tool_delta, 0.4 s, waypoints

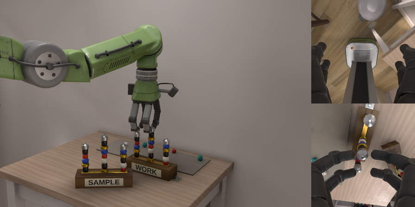R -21 308 951, 0 100 0, -29 0 -96, 25, tips 18 -21 131, 18 20 130, -18 20 131, -18 -20 131. L -562 266 1033, 0 100 0, 98 0 18, 126, tips 18 74 147, 18 -74 147, -18 -74 147, -18 74 147. Base. Camera 1253, 1 23 97, 100 -3 0

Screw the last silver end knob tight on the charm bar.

R506513501500500401489t500506500i500495500m500495500r500506500 L500500500 B500500500
